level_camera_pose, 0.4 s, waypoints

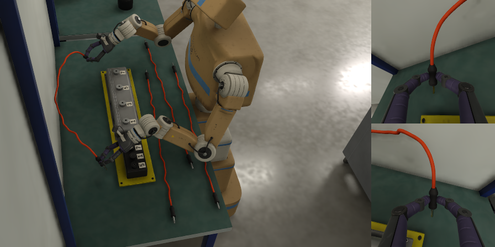R -341 1389 1555, -78 58 -24, -38 -13 92, 10, tips 0 -14 145, 0 13 146. L -204 1408 973, -76 47 -44, -25 42 87, 10, tips 0 13 145, 0 -14 146. Base. Camera 1501, 7 76 64, 100 -9 0
R415847639422558476462487592010t500500500i500500500 L449852493424547456475542587010t500500500i500500500 B500500500

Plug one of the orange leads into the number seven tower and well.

R435842630420528447445504584000t500532481i500455467 L464844503404520480485523596000t500468481i500544468
